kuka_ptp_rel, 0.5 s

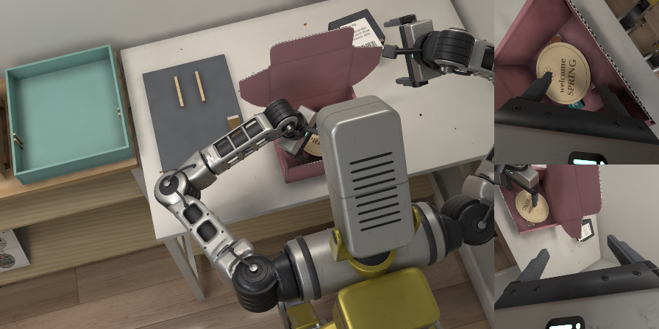R joints 122 52 -67 112 -82 102 -29, 404 -193 368, 61 14 -78, 79 0 62, 110. L joints 75 25 -72 107 -98 81 -66, 405 -21 64, 4 -40 -91, -58 74 -35, 89. Torso joints 278. Base. Camera -271 256 1446, 43 -7 -90, -28 -96 -6

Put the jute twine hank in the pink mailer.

L: PTP_REL {A1 0.80, A2 0.17, A3 0.70, A4 0.30, A5 0.96, A6 0.83, A7 0.28}
